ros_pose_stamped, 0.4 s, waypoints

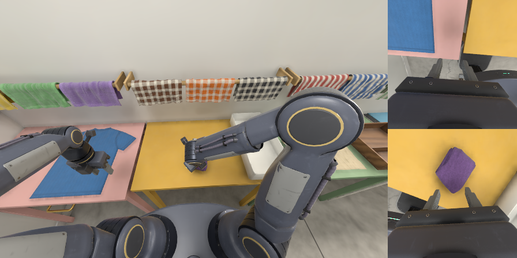R 346 -42 97, 30 -11 -95, 56 -78 27, 61. L 290 360 172, -1 0 -100, 0 -100 0, 48. Base. Head -3 49. Camera 50 -3 691, 66 -3 -75, -5 -100 0
right_pose: {position: {x: 0.3463, y: -0.0419, z: 0.0974}, orientation: {x: 0.935, y: 0.314, z: 0.129, w: 0.100}}
right_gripper: {position: 0.0615}
left_pose: {position: {x: 0.2896, y: 0.3601, z: 0.1718}, orientation: {x: -1.000, y: 0.000, z: 0.004, w: 0.002}}
left_gripper: {position: 0.0482}
base: {forward: 0.0000, left: 0.0000, turn_left: 0.000}
head: {pan: -0.052, tilt: 0.849}

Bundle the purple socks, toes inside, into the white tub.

right_pose: {position: {x: 0.3584, y: -0.0422, z: 0.1025}, orientation: {x: 0.971, y: 0.197, z: 0.122, w: 0.063}}
right_gripper: {position: 0.0675}
base: {forward: -0.0001, left: 0.0002, turn_left: 0.000}
head: {pan: -0.054, tilt: 0.849}
